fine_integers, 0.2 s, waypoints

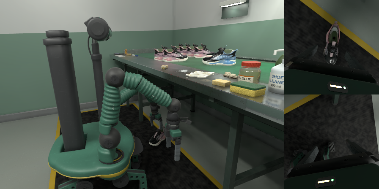R 381 -238 407, 0 0 -100, 0 -100 0, 110. L 511 509 162, 12 7 -99, 52 -86 1, 110. Base. Camera 69 -1018 989, 19 94 -30, 98 -21 -4
38087,-23807,40741,-31414,-1,20,11000,51114,50892,16163,-29896,-8359,-2094,11000,0,0,0

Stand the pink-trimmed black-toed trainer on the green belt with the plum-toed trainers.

38174,-23843,40645,-31406,-2,14,11000,52685,51069,6663,-29250,-9883,-2158,11000,23,-7,1
